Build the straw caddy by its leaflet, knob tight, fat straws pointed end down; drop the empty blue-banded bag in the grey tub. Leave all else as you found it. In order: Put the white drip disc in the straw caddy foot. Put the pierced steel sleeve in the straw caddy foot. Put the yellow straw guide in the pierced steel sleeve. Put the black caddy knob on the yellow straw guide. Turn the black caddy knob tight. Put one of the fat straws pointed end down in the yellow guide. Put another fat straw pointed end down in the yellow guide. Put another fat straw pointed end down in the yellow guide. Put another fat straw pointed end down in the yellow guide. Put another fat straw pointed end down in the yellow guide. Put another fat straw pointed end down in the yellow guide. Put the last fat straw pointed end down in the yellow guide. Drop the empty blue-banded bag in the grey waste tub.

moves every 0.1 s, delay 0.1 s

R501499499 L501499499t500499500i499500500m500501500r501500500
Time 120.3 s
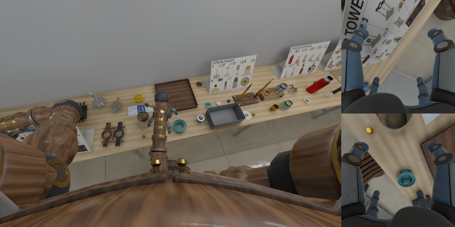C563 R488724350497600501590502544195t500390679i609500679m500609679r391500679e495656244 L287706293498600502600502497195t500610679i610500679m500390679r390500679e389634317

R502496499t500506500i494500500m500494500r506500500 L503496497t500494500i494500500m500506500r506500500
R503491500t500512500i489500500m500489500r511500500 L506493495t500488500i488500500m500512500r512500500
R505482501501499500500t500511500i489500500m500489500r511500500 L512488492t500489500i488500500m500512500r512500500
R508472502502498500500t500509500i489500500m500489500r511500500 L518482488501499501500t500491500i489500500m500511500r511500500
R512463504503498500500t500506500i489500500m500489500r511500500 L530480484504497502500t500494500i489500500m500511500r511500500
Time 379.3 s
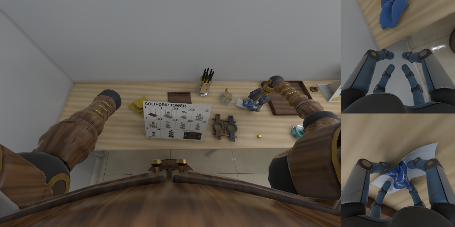C563 R666739389500600500500500600069t500458679i547500679m500546679r454500679e647622297 L348690274468587536592519535038t500529679i529500679m500471679r471500679e429636332

Rt500505500m500495500r505500500
Rt500505500i495500500m500495500r505500500
Rt500505500i495500500m500495500r505500500
Rt500505500i495500500m500495500r504500500
Rt500505500i495500500m500495500r504500500
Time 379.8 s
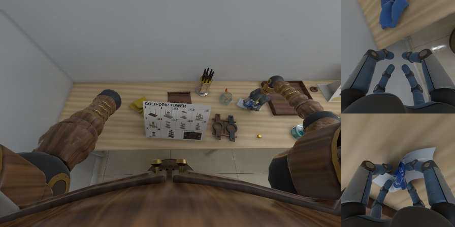C563 R666739389500600500500500600055t500465679i539500679m500539679r462500679e646622297 L348690274468587536592519535038t500529679i529500679m500471679r471500679e429636332

Rt500505500i495500500m500495500r504500500
Rt500505500i495500500m500495500r504500500
Rt500505500i495500500m500495500r504500500
Rt500506500i495500500m500495500r504500500
Rt500506500i495500500m500495500r504500500
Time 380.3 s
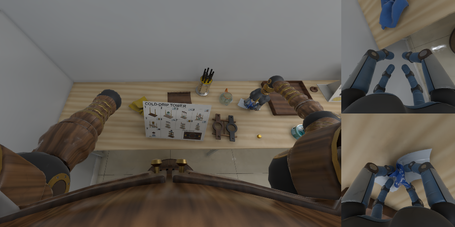C563 R666739389500600500500500600041t500472679i532500679m500532679r467500679e646622297 L348690274468587536592519535038t500529679i529500679m500471679r471500679e429636332

Rt500506500i495500500m500495500r504500500
Rt500506500i495500500m500495500r505500500
Rt500506500i495500500m500495500r505500500
Rt500506500i495500500m500495500r505500500
Rt500506500i495500500m500495500r505500500
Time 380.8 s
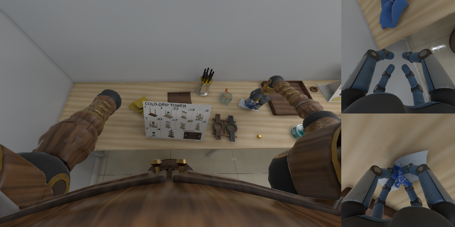C563 R666739389500600500500500600024t500481679i525500679m500526679r474500679e646622297 L348690274468587536592519535038t500529679i529500679m500471679r471500679e429636332

Rt500506500i495500500m500495500r505500500
Rt500506500i495500500m500495500r505500500
Rt500506500i495500500m500494500r505500500
Rt500506500i494500500m500494500r505500500
Rt500506500i494500500m500494500r505500500
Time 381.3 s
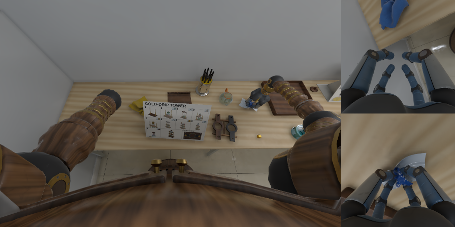C563 R666739389500600500500500600008t500490679i518500679m500518679r480500679e646622297 L348690274468587536592519535038t500529679i529500679m500471679r471500679e429636332

Rt500507501i494500500m500494500r506500500
Ri498500499m500494499r506500499
Rt500505498i498499498m500493499r507500499
Rt500502497m500493499r508499499
Rt500502497m500492500r504499498
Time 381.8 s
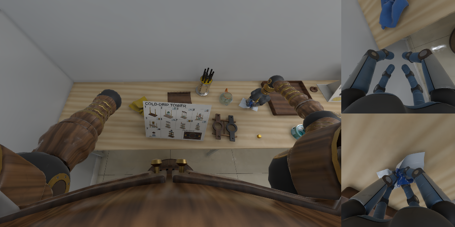C563 R666738389500600499500501600000t500494682i517502680m500512680r484501681e647622297 L348690274468587536592519535038t500529679i529500679m500471679r471500679e430636333

Rt500509496i491499495m500491495r510499494
Rt500523489i475500485m500476483r526500483
R498503498t500534479i462500472m500463468r540500470
Rt500537475i457498466m500456462r545499464
hold
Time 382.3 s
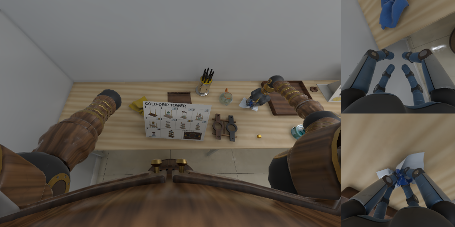C563 R666738389500600500500500600000t500495681i515503679m500512681r486502680e647622297 L348690274468587536592519535038t500529679i529500679m500471679r471500679e429636333

Ri458497467
hold
hold
hold
hold
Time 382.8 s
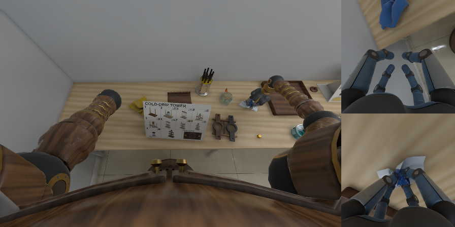C563 R666738389500600500500500600000t500495681i515503679m500512681r486502680e647622297 L348690274468587536592519535038t500529679i529500679m500471679r471500679e429636333

hold
hold
hold
hold
R498501499
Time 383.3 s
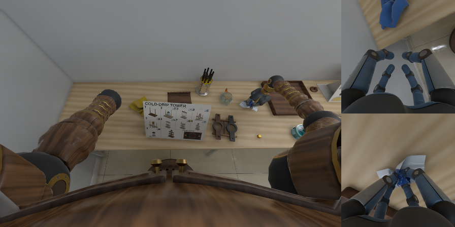C563 R666738389500600500500500600000t500495681i515503679m500512681r486502680e647622297 L348690274468587536592519535038t500529679i529500679m500471679r471500679e429636333

R498497499
R498491499
R499478499
R499466499
R499456499e515479493
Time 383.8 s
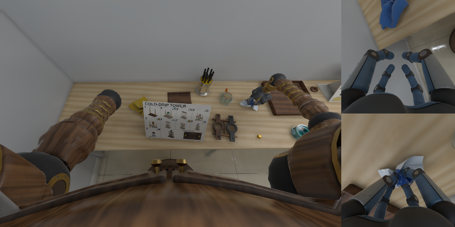C563 R666732388500600500500500600000t500495681i515503679m500512681r486502680e649620294 L348690273468587536592519535038t500529679i529500679m500471679r471500679e429636332

R500449499e517474493
R500444499e516473494
R499444499499500500500e514474494
R499448498501500496500e514474492
R498457495502499491500
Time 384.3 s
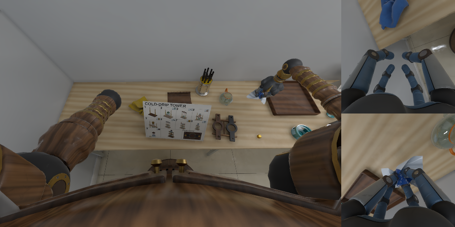C563 R666703389502600501500499600000t500495681i515503679m500512681r486502680e659606288 L348690274468587536592519535038t500529679i529500679m500471679r471500679e429636332

R500471489503499488500
R501484486503499488500
R501493488502499491500
R501498492501499494500
R500500496501500497500
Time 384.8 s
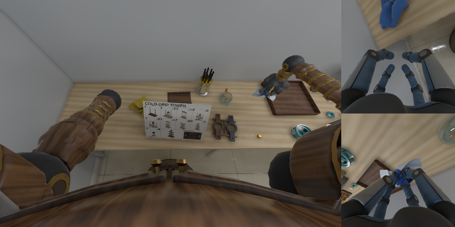C563 R667692384521598506498494600000t500495681i514503679m500512681r486502680e665598279 L348690274468587536592519535038t500529679i529500679m500471679r471500679e429636333

hold
R498499498
hold
hold
hold
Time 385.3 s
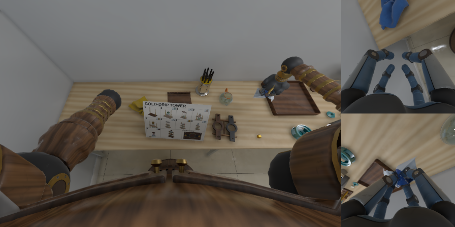C563 R667693383523597507498493600000t500495681i514503679m500512681r486502680e665598278 L348690274468587536592519535038t500529679i529500679m500471679r471500679e429636332

hold
hold
hold
hold
hold
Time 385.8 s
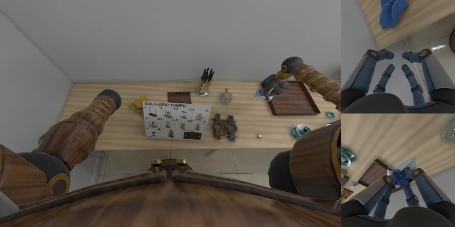C563 R667693383523597507498493600000t500495681i514503679m500512681r486502680e665598278 L348690274468587536592519535038t500529679i529500679m500471679r471500679e429636332

hold
hold
hold
hold
hold
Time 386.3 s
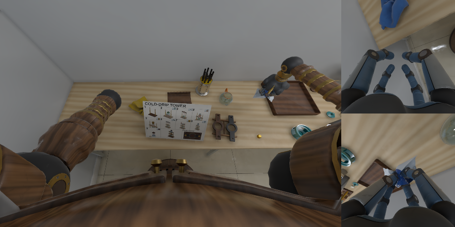C563 R667693383523597507498493600000t500495681i514503679m500512681r486502680e665598278 L348690274468587536592519535038t500529679i529500679m500471679r471500679e429636332

hold
hold
hold
hold
hold
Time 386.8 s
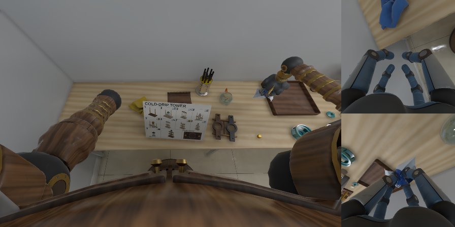C563 R667693383523597507498493600000t500495681i514503679m500512681r486502680e665598278 L348690274468587536592519535038t500529679i529500679m500471679r471500679e429636332

hold
hold
hold
hold
hold
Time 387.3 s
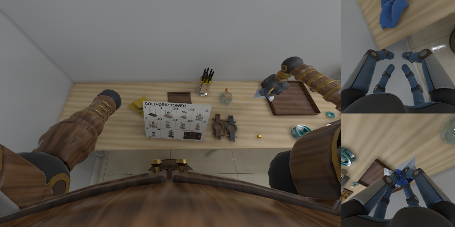C563 R667693383523597507498493600000t500495681i514503679m500512681r486502680e665598278 L348690274468587536592519535038t500529679i529500679m500471679r471500679e429636332

hold
hold
hold
hold
hold
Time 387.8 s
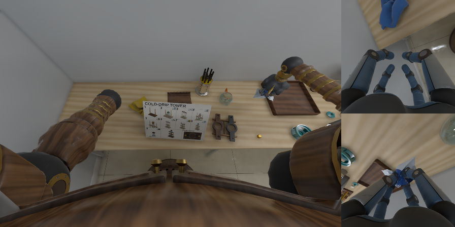C563 R667693383523597507498493600000t500495681i514503679m500512681r486502680e665598278 L348690274468587536592519535038t500529679i529500679m500471679r471500679e429636332

hold
hold
hold
hold
hold
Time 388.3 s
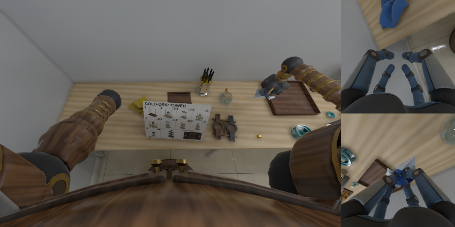C563 R667693383523597507498493600000t500495681i514503679m500512681r486502680e665598278 L348690274468587536592519535038t500529679i529500679m500471679r471500679e429636332

hold
hold
hold
hold
hold
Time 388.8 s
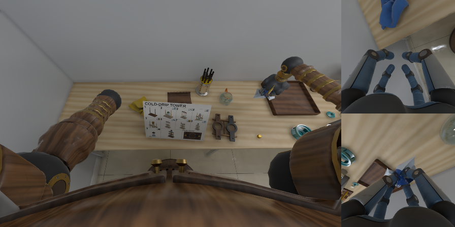C563 R667693383523597507498493600000t500495681i514503679m500512681r486502680e665598278 L348690274468587536592519535038t500529679i529500679m500471679r471500679e429636332

hold
hold
hold
hold
hold
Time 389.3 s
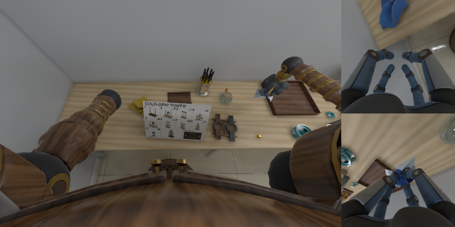C563 R667693383523597507498493600000t500495681i514503679m500512681r486502680e665598278 L348690274468587536592519535038t500529679i529500679m500471679r471500679e429636332

hold
hold
hold
hold
hold
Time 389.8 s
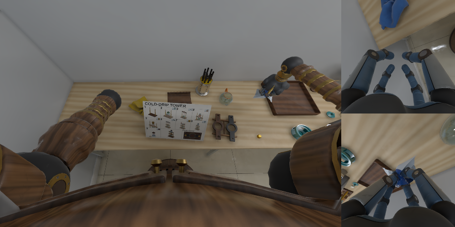C563 R667693383523597507498493600000t500495681i514503679m500512681r486502680e665598278 L348690274468587536592519535038t500529679i529500679m500471679r471500679e429636332

hold
hold
hold
hold
hold
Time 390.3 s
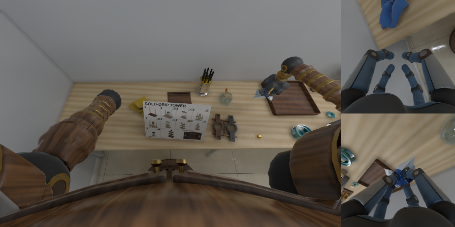C563 R667693383523597507498493600000t500495681i514503679m500512681r486502680e665598278 L348690274468587536592519535038t500529679i529500679m500471679r471500679e429636332

hold
hold
hold
hold
hold
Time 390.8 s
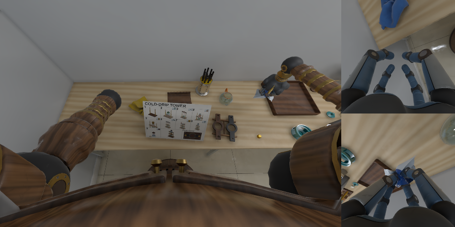C563 R667693383523597507498493600000t500495681i514503679m500512681r486502680e665598278 L348690274468587536592519535038t500529679i529500679m500471679r471500679e429636332

hold
hold
hold
hold
hold
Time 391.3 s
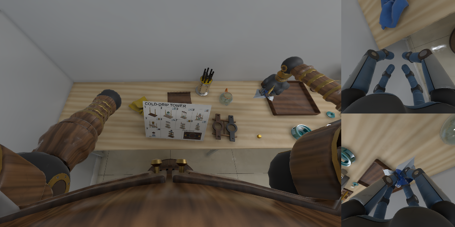C563 R667693383523597507498493600000t500495681i514503679m500512681r486502680e665598278 L348690274468587536592519535038t500529679i529500679m500471679r471500679e429636332

hold
B500498500
B498495500
R500499499 B497490500
B495484500
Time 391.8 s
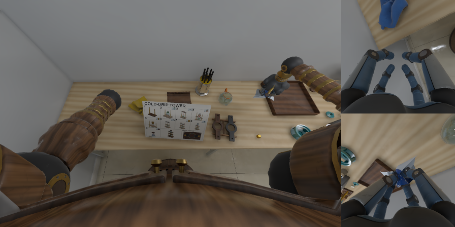C563 R668693383523597507498494600000t500495681i514503679m500512681r486502680e665598277 L348690273468588536592519535038t500529679i529500679m500471679r471500679e429636332

B494478499
B492473499
Rr543498465 B491469499
B490465499
B488461499
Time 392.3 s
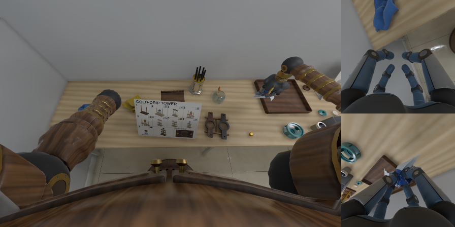C563 R668693383523597507498493600000t500495681i514503679m500512681r486502680e664598278 L348690274468587536592519535038t500529679i529500679m500471679r471500679e427636333

B487457499
B486453499
B485449499
B485446499
B484444499
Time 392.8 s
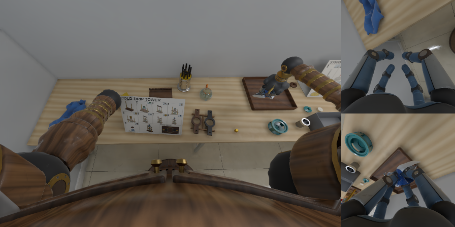C563 R668693383523597507498493600000t500495682i514503679m500512681r487502680e663598278 L348690274468587536592519535038t500529679i529500679m500471679r471500679e426636333

B483442498
B482441498
B482440499
B482439499
B482438498
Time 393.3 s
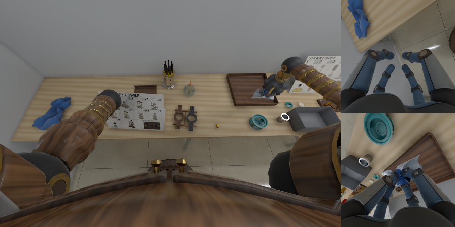C563 R668693383523597507498493600000t500495682i514503679m500512681r487502680e662598279 L348690274468587536592519535038t500529679i529500679m500471679r471500679e426636333

B482438498
B482439499
B482440499
B483441499
B484443499
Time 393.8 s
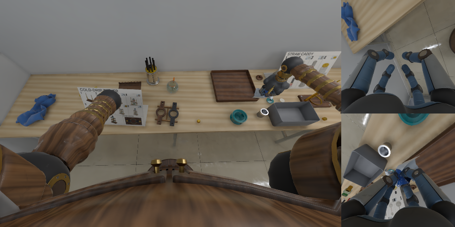C563 R667693383522597507498493600000t500495682i514503679m500512681r487502680e661598279 L348690274468587536592519535038t500529679i529500679m500471679r471500679e425636333

B484446498
B485449498
B486452499
B487455499
B488459499
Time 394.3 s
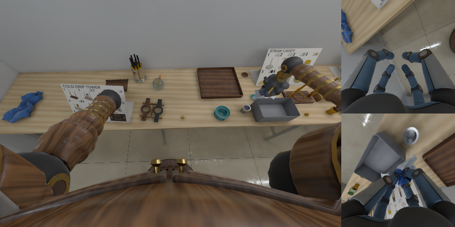C563 R667693383523597507498493600000t500495682i514503678m500512681r487502680e662598279 L347690274468587536592519535038t500529679i529500679m500471679r471500679e426636333

B489463499
B490468499
B492473500
B494477500
B495482500
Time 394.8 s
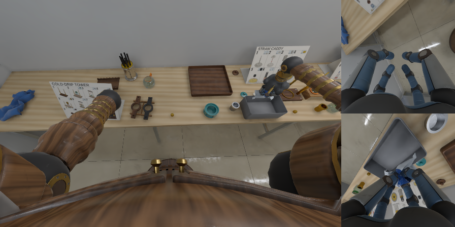C563 R667693383522597507498493600000t500495682i514503678m500512681r487502680e663598278 L347690274468587536592519535038t500529679i529500679m500471679r471500679e427636333

B496488500
B498493500
hold
hold
hold
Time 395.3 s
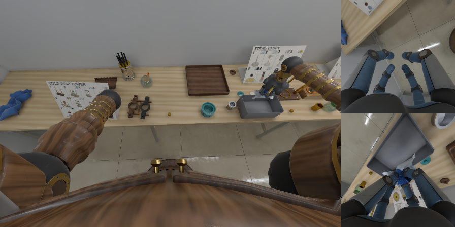C563 R667693383523597507498493600000t500495682i514503678m500512681r487502680e665598278 L347690274468587536592519535038t500529679i529500679m500471679r471500679e428636332

hold
R503498500501499498500
R505497501502499495500
R505498494503499491500
R503499486504498488500
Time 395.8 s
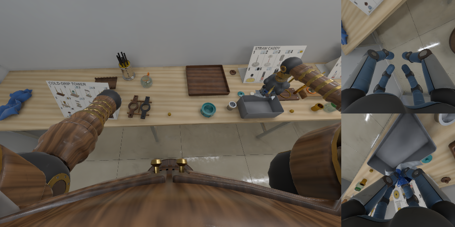C563 R669692383528596509497492600000t500495682i514503678m500512681r487502680e665597278 L348690274468587536592519535038t500529679i529500679m500471679r471500679e429636332

R501499486503498489500
R500499490502500493500
R499499495501500497500
hold
hold
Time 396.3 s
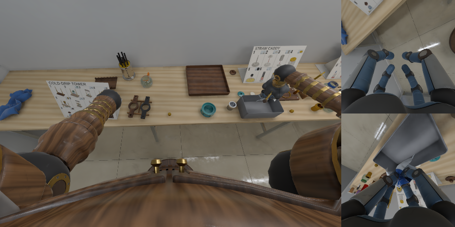C563 R671692379540591514493488599000t500495682i514503678m500512681r487502680e667597272 L348690274468587536592519535038t500529679i529500679m500471679r471500679e429636333

R499499498
hold
hold
hold
hold
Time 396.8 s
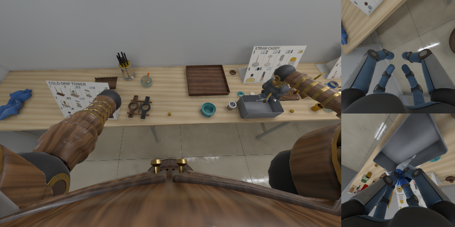C563 R671692379540591513493488599000t500495682i514503678m500512681r487502680e667597272 L348690274468587536592519535038t500529679i529500679m500471679r471500679e429636332

hold
hold
hold
hold
hold
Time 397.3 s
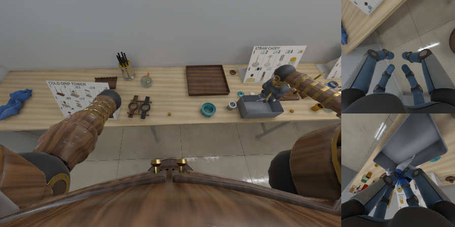C563 R671692379540591513493488599000t500495682i514503678m500512681r487502680e667597272 L348690274468587536592519535038t500529679i529500679m500471679r471500679e429636332

hold
R499499499
R500502500500500502500
R502506500499500504500
R505513501497500509500
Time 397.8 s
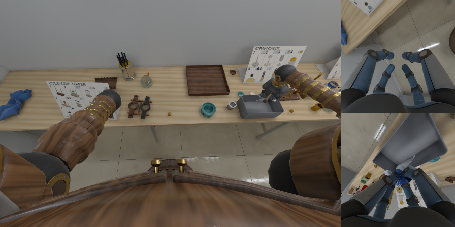C563 R671694379538592513494489599000t500495682i514503678m500512681r487502680e667598272 L348690274468587536592519535038t500529679i529500679m500471679r471500679e429636332

R507521502495500513500e495507511
R508528503495500515500e492513514
R507533503496500515500e490518515
R504532501498500510500
R501526499
